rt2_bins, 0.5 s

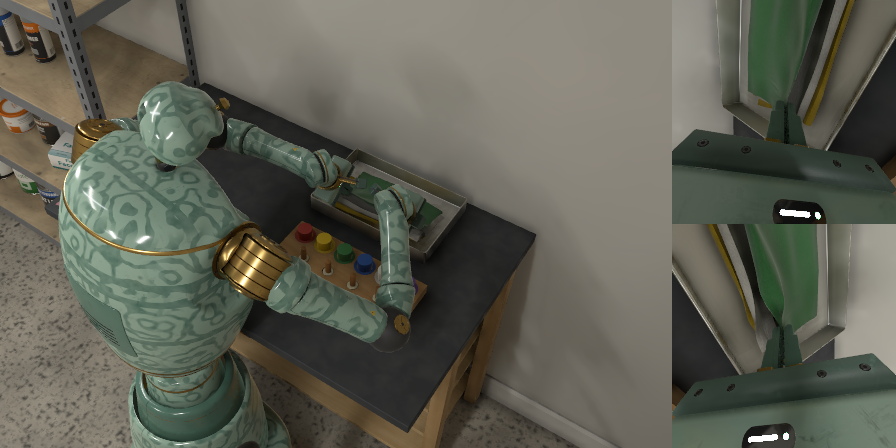R 580 -243 51, 57 8 -82, 81 11 58, 4. L 552 -44 52, 57 6 -82, -81 -10 -57, 3. Base. Camera -454 -910 1413, 49 44 -75, 67 -74 0

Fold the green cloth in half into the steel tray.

0 121 127 122 128 128 128 241 121 127 122 128 128 128 242 128 128 128
